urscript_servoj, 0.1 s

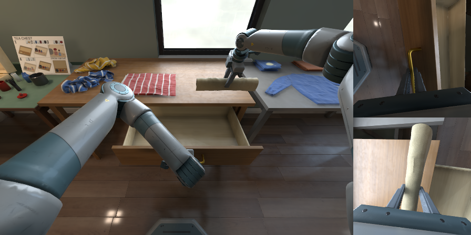R joints 106 29 -117 62 -78 64 -59, 844 -297 916, 31 0 -95, -95 0 -31, 47. L joints 83 0 -119 128 43 -94 47, 436 -43 709, 52 0 -86, 86 0 52, 12. Torso joints 602. Base. Head 0 45. Camera 140 -2 1329, 70 0 -71, 0 -100 0
servoj([1.8555, 0.5106, -2.0470, 1.0888, -1.3619, 1.1212, -1.0320]) # right
rq_move(161) # right
servoj([1.4557, -0.0073, -2.0831, 2.2271, 0.7580, -1.6398, 0.8159]) # left
rq_move(231) # left
set_torso([0.602])
set_base([0.000, 0.000, 0.0000])
set_head([0.0011, 0.7869])

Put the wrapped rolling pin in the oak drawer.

servoj([1.8595, 0.5132, -2.0475, 1.0958, -1.3638, 1.1211, -1.0277]) # right
rq_move(181) # right
servoj([1.4458, -0.0197, -2.0833, 2.2483, 0.7728, -1.6554, 0.8295]) # left
rq_move(255) # left
set_head([0.0011, 0.7844])
